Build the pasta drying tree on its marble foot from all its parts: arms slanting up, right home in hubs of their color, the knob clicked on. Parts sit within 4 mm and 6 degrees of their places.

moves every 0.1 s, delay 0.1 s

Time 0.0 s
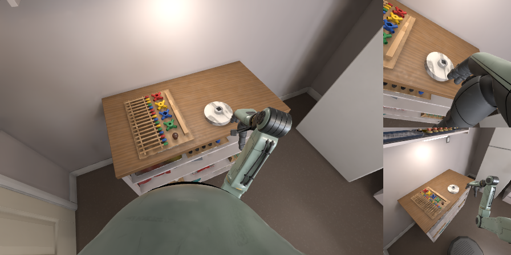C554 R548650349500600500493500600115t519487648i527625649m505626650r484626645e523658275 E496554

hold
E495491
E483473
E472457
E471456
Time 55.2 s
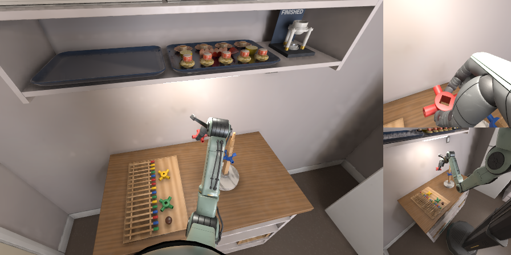C543 R514651397458588524554503584022t519527648i520582650m508554576r486551568e508656291 E489543

R538456478504518499500
R541458479504520499500
R543466484501522499500
R542475491499523500500
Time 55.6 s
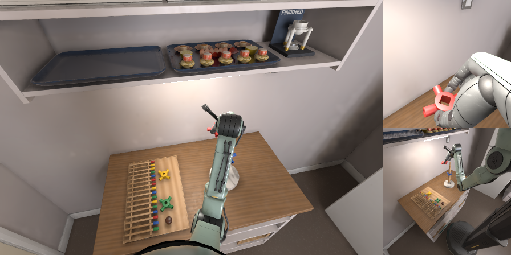C543 R532632388469586540577498564022t519527648i520582650m508554576r486551568e513655293 E489543

R538485498498521500500
R532494501497517500500
R522506502497512500500
R513514502498508499500
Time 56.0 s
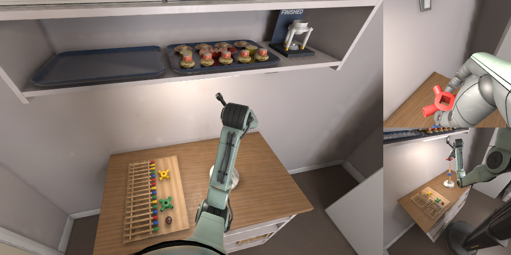C543 R549628387481587545593501537022t519527648i520582650m508554576r486551568e516650299 E489543

R506512501
hold
hold
R499505501499500499500
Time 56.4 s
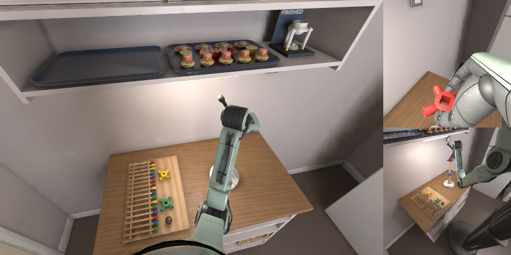C543 R550631387483588545594500534022t519527648i520582650m508554576r486551568e516651298 E489543

R499512502
R499519501499500499500
R499524500
R500529500
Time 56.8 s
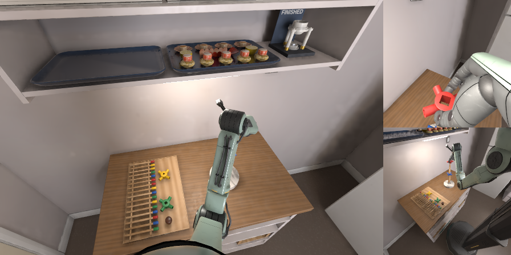C543 R550639388484589544594500534022t519527648i520582650m508554576r486551568e514654293 E489543

R500532500
R500530500
R500525499502500500500
R498521496507500497500
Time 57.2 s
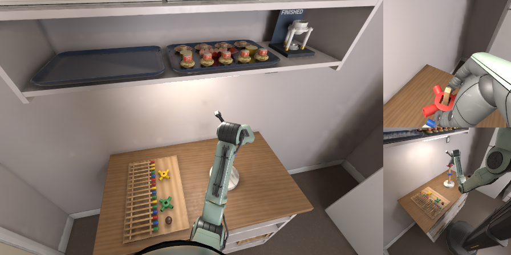C543 R550652388484588545594499534022t519527648i520582650m508554576r486551568e511659285 E489543

R497517493512500494500
R497511493509500496500
R499505496504500499500
R500504500
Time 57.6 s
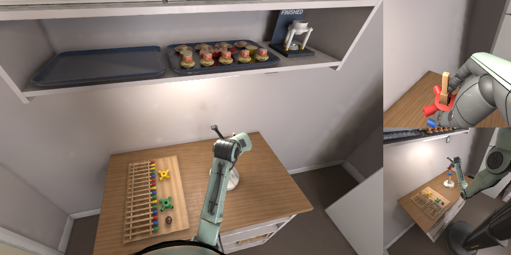C543 R550657386489583555594490534022t519528648i520582650m508554576r486551568e508665274 E489543

R501504502
R500503501
R500502500499500500500
R501502501497500501500
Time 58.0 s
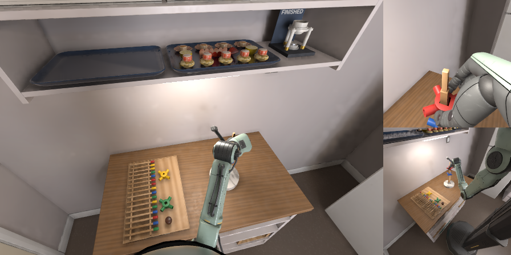C543 R549659386489583555594490534022t519527648i520582650m508554576r486551568e507665273 E489543

R502502503495500502500
hold
hold
hold
